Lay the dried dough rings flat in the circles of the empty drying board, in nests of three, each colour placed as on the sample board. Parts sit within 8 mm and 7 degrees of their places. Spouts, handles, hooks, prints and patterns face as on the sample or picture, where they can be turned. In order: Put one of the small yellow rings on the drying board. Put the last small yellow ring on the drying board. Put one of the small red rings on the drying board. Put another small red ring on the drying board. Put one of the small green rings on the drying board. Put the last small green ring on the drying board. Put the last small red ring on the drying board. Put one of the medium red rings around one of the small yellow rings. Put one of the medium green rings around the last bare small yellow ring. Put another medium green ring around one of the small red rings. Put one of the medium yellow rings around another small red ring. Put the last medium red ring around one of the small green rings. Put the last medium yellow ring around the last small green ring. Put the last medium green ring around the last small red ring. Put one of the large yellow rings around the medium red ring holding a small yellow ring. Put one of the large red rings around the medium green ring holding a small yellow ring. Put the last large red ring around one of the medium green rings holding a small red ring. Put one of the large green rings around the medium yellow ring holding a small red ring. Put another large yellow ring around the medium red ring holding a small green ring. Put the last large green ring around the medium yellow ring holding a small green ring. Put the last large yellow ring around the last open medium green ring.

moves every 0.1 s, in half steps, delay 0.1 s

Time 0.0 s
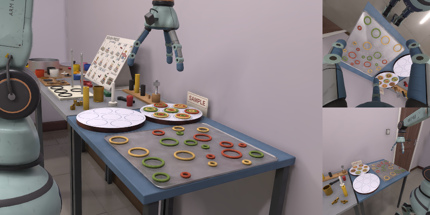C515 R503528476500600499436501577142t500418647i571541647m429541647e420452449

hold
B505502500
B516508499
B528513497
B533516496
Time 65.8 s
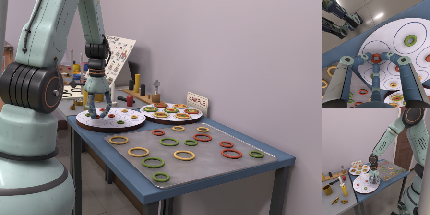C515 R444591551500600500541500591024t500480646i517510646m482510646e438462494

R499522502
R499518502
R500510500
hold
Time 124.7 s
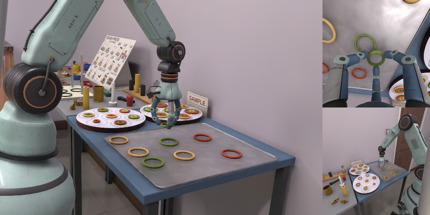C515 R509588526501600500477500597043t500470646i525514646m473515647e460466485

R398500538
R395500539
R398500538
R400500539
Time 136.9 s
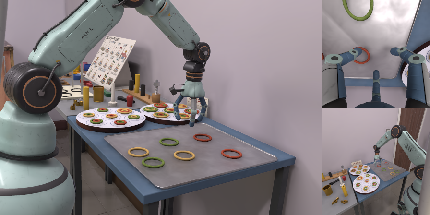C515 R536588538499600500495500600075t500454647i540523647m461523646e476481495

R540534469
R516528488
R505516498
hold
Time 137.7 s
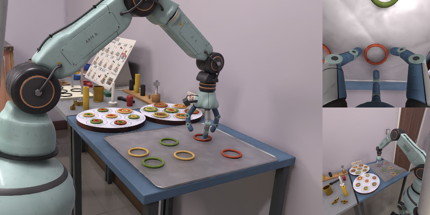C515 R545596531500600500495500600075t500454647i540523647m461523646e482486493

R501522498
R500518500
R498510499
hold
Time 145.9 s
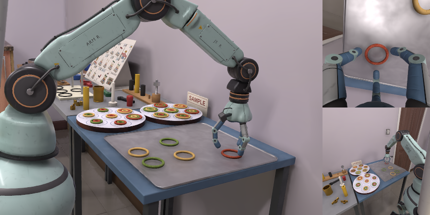C515 R565595496500600500468500595076t500454647i540523647m460523646e492489478

R499510502
R499522502
R499524502
R502518501
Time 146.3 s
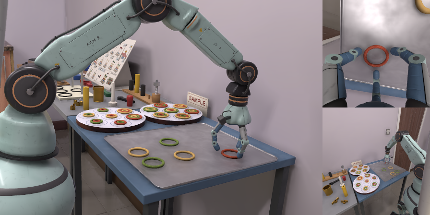C515 R565599496500600499468500595076t500454647i540523647m460523646e492489478

hold
hold
hold
Rt500505500i496498500m504497500
hold
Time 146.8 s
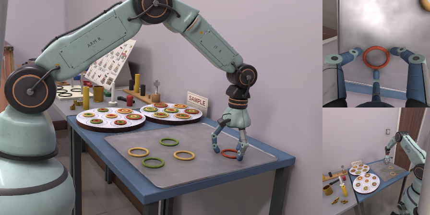C515 R565600496500600500468500595075t500454647i540523647m461523646e493491478

Rt500505500i496498500
Rt500505500i496498500m504498500
Rt500505500i496497500m504498500
Rt500501500i499499500m501500500
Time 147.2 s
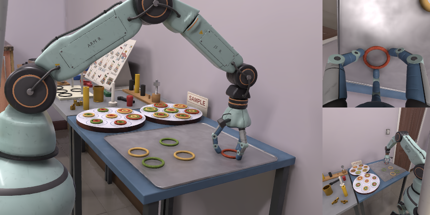C515 R565600496500600500468500595065t500461647i535521647m464521646e493491478

Rt500503499i496497499m504498499
Rm504497499
Rt500504499i495497499m505497499
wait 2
R500498500
R500490500
R500478500
R488462508
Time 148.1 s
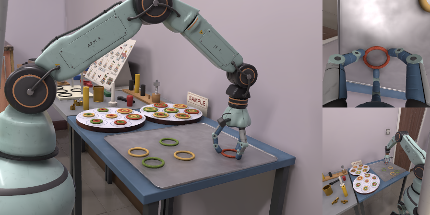C515 R565599496500600499468500595063t500461646i535520647m465520646e493490478

R470448524500498500500
R446450544
R425468557500498500500
R415484565
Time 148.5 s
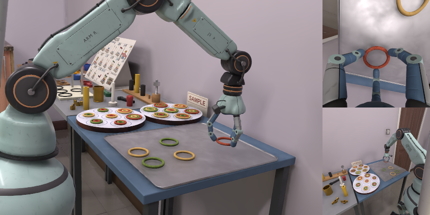C515 R558590501500600500467501594063t500461646i535520647m465520646e486483480

R411494568502496501500
R410500570
R413500569499498502500
R413500569499498502500
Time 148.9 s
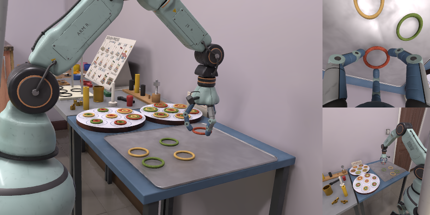C515 R539588516501600500465500594063t500461646i535520647m466520646e475475484

R411500568501496503500
R411500568
R411500568500498500500
R411502568500496500500
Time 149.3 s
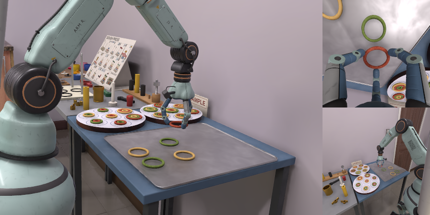C515 R520587531500600500463500593063t500462646i535520647m466520646e466471489

R411500568
R414500567501498503500
R413500569501498503500
R413500569501496503500
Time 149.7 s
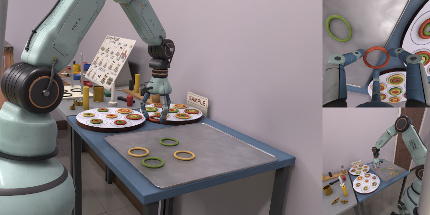C515 R501588546501600500461501592063t500462646i535520647m466520646e458469494

R413500569
R410500570500498500500
R410500570500496500500
R410500570
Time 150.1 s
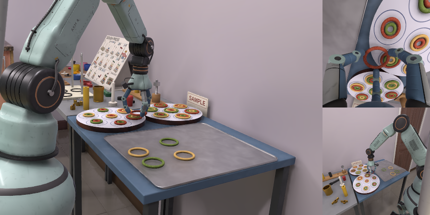C515 R482588561500600499459501591062t500462646i535520647m466520646e452470500

R410500570501498503500
R413500569502498501500
R413502569502496501500
R414504567
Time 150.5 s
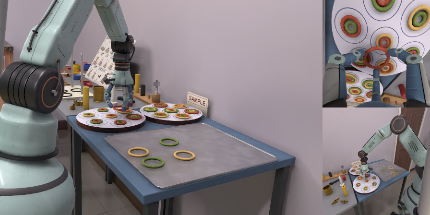C515 R462588576500600499457501590062t500462646i535520647m466520646e445473508

R420508563499496502500
R439512550
R462516531502498501500
R480512515
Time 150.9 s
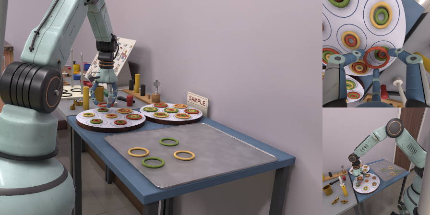C515 R446589589500600499455501589062t500462646i535520647m466520646e439478517

R494506504
hold
hold
hold
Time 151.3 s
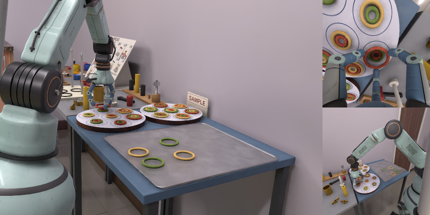C515 R443591591500600500455500589062t500462646i535520647m466520646e438479519

R500508500
R499516502
R501518503
R501516503
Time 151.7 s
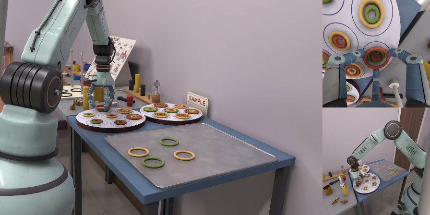C515 R443593591500600500455500589062t500462646i535520647m466520646e438480519

R500514500
R500510500
hold
hold
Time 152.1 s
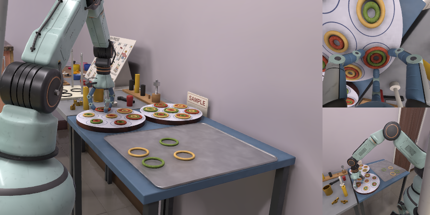C515 R443595591500600500455500589062t500462646i535520647m466520646e438481521

R500502500
Ri495499499m503497500
Rt500502500i496499500m502498500
Rt500501500i499499500m501499500
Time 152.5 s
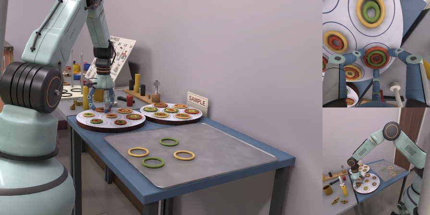C515 R443596591500600500455500589062t500462646i534520646m466520646e438482521

R500498500t500499500i501500500m499501500
Rt500497500i503501500m498502500
R500498500t500495500i505502500m496503500
R500488500t500494500i505502500m496503500
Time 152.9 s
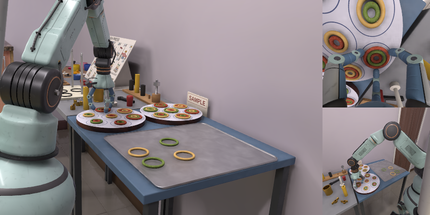C515 R443595591500600500455500589066t500459646i536521647m464521647e438481521

R504474495i503502500m497502500
R523466473
R546466450
R564478434
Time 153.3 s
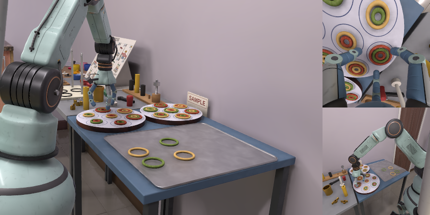C515 R447590588500600500455500589075t500455646i540523647m461523646e439478517

R573490423
R575496417
R575498419
R574500421
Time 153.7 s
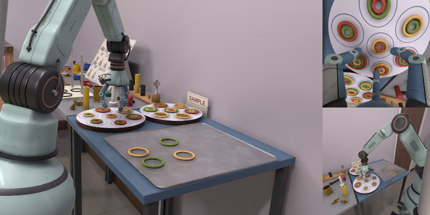C515 R462587571500600501455499589075t500454646i540523647m461523646e444471506

R575502419
R577500420
R577500418
R574500421
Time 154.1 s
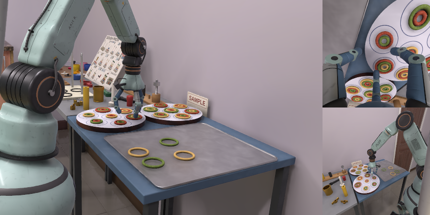C515 R479588553499600501454499589075t500454646i540523647m461523646e449466496

R577500420
R577500420
R577500420
R574502421
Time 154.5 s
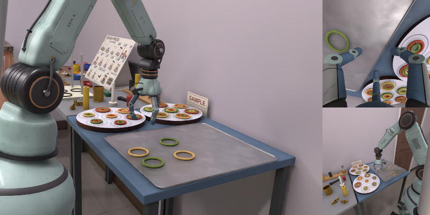C515 R495588536499600500454499589075t500454646i540523647m461523646e454465489

R574508421
R569520428
R560530439
R537532460
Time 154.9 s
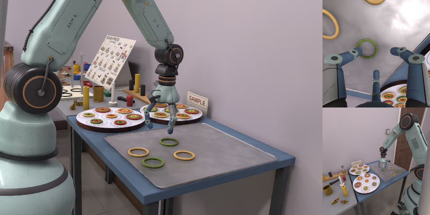C515 R511590519499600500454500589075t500454646i540523647m461523646e460465484

R516528483
R504518495
hold
hold
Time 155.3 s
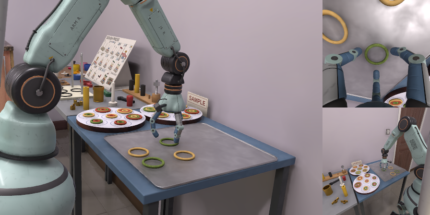C515 R514596516500600500454500589075t500454646i540523647m461523646e465468484

hold
R499510502
R497520501
R497522501
R500518500
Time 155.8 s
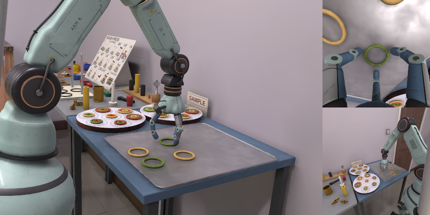C515 R514598516500600500454500589075t500454646i540523647m461523646e466469485

hold
R500504500
hold
Rm499500500
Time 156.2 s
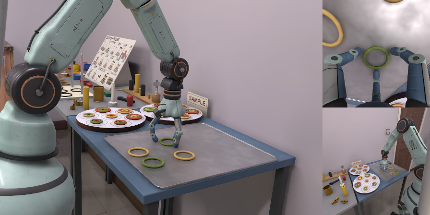C515 R514600516500600500454500589075t500454646i540523647m461523646e467470486

Rt500505500i496498500m504497500
R500500500
Rt500505500i496498500
Rt500505500i496498500m504498500
Rt500505500i496497500m504498500
Rt500499500i496497500m500500501
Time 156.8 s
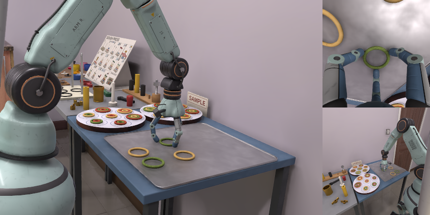C515 R514600516500600500454500589065t500461647i535521647m464521646e467470486

Rt500502499i497498499m503498499
Rt500504499i496498499m504497499
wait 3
R500498500
R500496500
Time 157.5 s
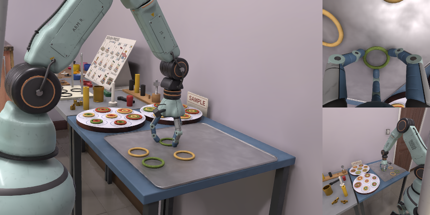C515 R514600516500600500454500589063t500461646i534520647m465520646e467470486

R500486500
R497472503
R481454518
R462446538
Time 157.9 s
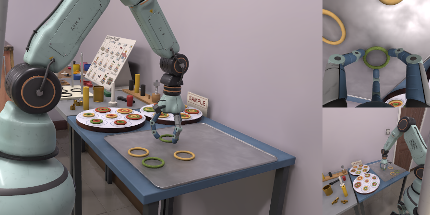C515 R513595516500600500455500589063t500461646i534520647m465520646e465468485

R441458555
R426476570
R421490577
R418498578
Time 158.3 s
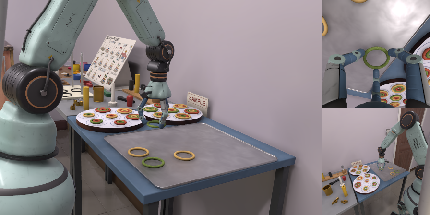C515 R500588529500600500455501589063t500461646i534520647m465520646e456464485

R420502574
R418502578
R420500578
R420500578
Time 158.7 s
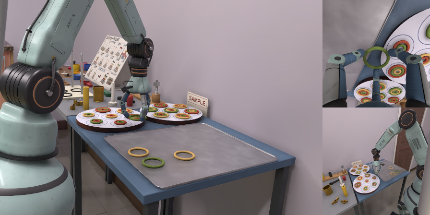C515 R484588544501600499455501589063t500461646i534520647m465520646e451464491

R420500574
R419502576
R425506572
R435510563
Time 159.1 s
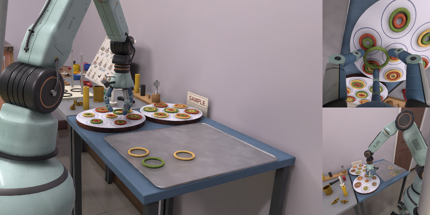C515 R464588563501600499455501589063t500462646i534520647m465520646e446467499

R455514543
R474516524
R489510510
R497504503
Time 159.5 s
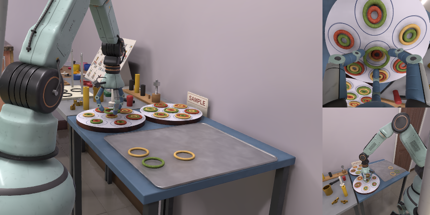C515 R456591571500600500455500589063t500462646i534520647m465520646e443470506

hold
hold
R501508498
R501516498
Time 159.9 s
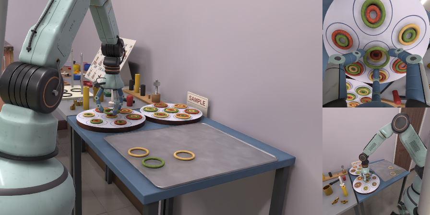C515 R456591571500600500455500589063t500462646i534520647m465520646e443471507

R501518498
R500516500
R500512500
R500510500
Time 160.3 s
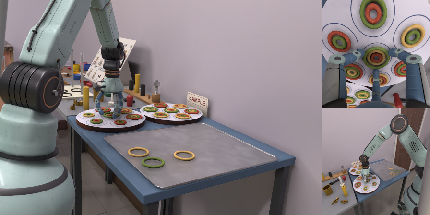C515 R456595571500600500455500589063t500462646i534520647m465520646e443472508

hold
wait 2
Rt500501500i498499500m502499500
R500498500t500499500i500500501m501500500
Rt500498500i502501500m498501500
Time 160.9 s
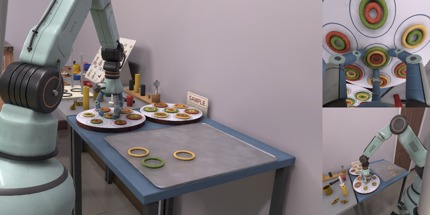C515 R456596571500600500455500589063t500461646i534520647m465520646e444472509

R500498500t500496500i504502500m496502500
R500488500t500494500i505503499m494503500
R502474496m497502500
R513468471500502500500i502501500
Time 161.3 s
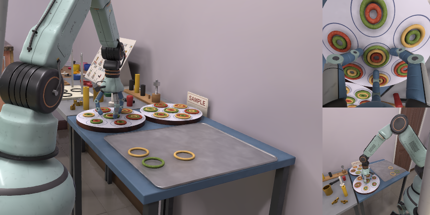C515 R456594571500600500455500589073t500456646i538522647m461522646e443472508

R525468439500506500500
R534476417500510500500
R538488408500512500500
R540496404498512499500
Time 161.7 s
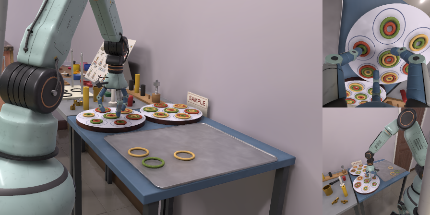C515 R461588557500600501459499591075t500455646i540523647m460523646e444465498

R541500402498512499500
R541500402498512499500
R541500400498512499500
R540500404497512501500
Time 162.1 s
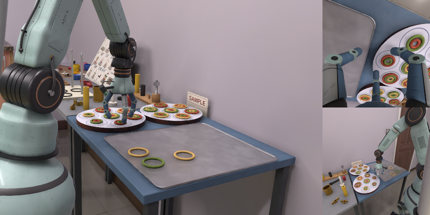C515 R470587535500600501468499595075t500455646i540523647m460523646e444460485

R539500406498512499500
R540500404498512499500
R541502402498514499500
R540504404498514499500
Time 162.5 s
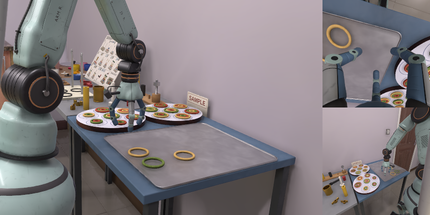C515 R479588514500600501477499597075t500455646i540523647m460523646e443457475

R542506405498512499500
R539518412498512499500
R529530428498512499500
R520532454498510499500
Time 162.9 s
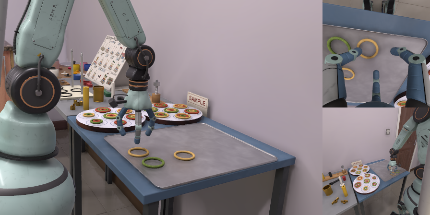C515 R487590494499600501486499599075t500455646i540523647m460523646e443456470

R511528481498506499500
R504518495498504499500
hold
hold
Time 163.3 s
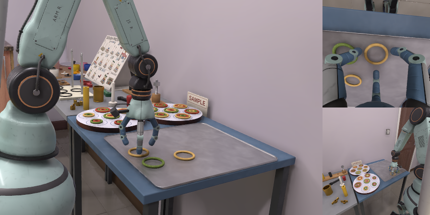C515 R489595490500600500491500600075t500455646i540523647m460523646e449458472

hold
R501510498
R499522497
R498524499
